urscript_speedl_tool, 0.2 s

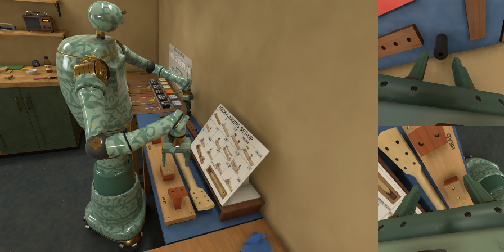R -11 597 681, 1 100 -1, -100 0 -10, 84. L 56 705 1442, 20 98 -4, 20 0 98, 46. Base. Camera 1656, 4 51 86, 100 -8 0

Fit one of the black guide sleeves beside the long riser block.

speedl(in_tool([0.000, 0.000, 0.000, 0.00, 0.00, 0.00]), a=5) # right
rq_move(60) # right
speedl(in_tool([0.001, 0.000, 0.013, 0.00, 0.00, 0.00]), a=5) # left
rq_move(148) # left
set_base([0.000, 0.000, 0.00])
